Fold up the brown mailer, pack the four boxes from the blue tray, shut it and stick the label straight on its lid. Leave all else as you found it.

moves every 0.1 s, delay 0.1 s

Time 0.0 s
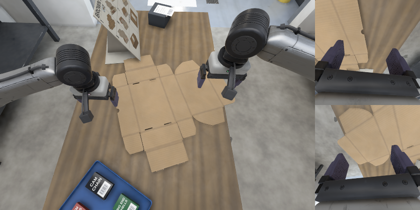C565 R547600315500600500400500504094e617563274 L451614305500600500400500504094e376577273 E502565

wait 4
R500499500 L500499500
R500496500e500496500 L500496500e500496500
R500491500e500490500 L500491500e500490500
R500486500e500486500 L500486500e500486500
R500482500e500483500 L500482500e500483500
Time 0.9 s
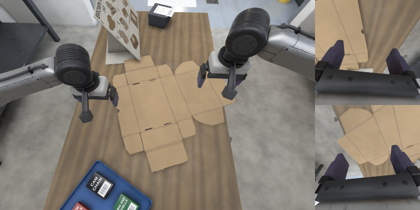C565 R547600315500600500400500504094e617563274 L451614305500600500400500504094e376577273 E502565

R500478500e500480500 L500478500e500480500
R500475500e500477500 L500475500e500477500
R500475500e500476500 L500475500e500476500
R500475500e500476500 L500475500e500476500
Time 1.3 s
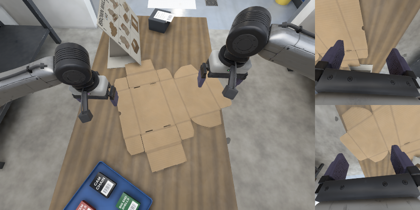C565 R547599315500600500400500504094e617563274 L451613305500600500400500504094e376577273 E502565

R500477500e500477500 L500477500e500477500
R500477500e500477500 L500477500e500477500
R500478500e500477500 L500478500e500477500
R500478500e500477500 L500477500e500477500
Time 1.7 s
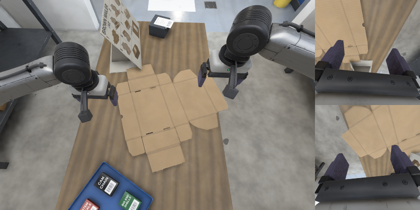C565 R547598315500600500400500504094e617563274 L451612305500600500400500504094e376576273 E502565

R500478500e500478500 L500477500e500478500
R500477500e500478500 L500478500e500478500
R500477500e500478500 L500478500e500478500
R500479500e500478500 L500479500e500478500
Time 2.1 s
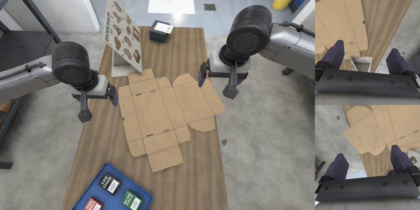C565 R547598315500600500400500504094e617562274 L451612305500600500400500504094e376576273 E502565

R500479500e500479500 L500479500e500479500
R500479500e500479500 L500479500e500479500
R500479500e500479500 L500479500e500479500
R500479500e500479500 L500479500e500479500
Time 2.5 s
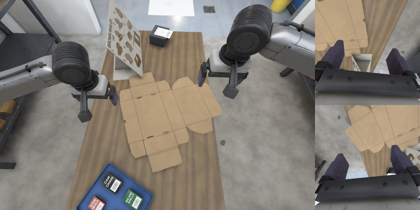C565 R547598315500600500400500504094e617562274 L451612305500600500400500504094e376576273 E502565

R500479500e500479500 L500479500e500479500
R500479500e500479500 L500479500e500479500
R500480500e500480500 L500480500e500480500
R500481500e500481500 L500481500e500481500
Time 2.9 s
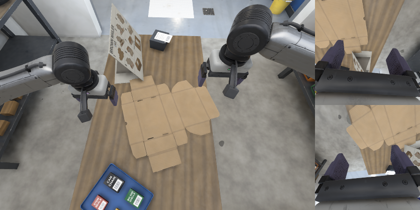C565 R547598315500600500400500504094e617562274 L451612305500600500400500504094e376576273 E502565

R500481500e500481500 L500481500e500481500
R500481500e500481500 L500481500e500481500
R500481500e500481500 L500481500e500481500
R500481500e500481500 L500481500e500481500
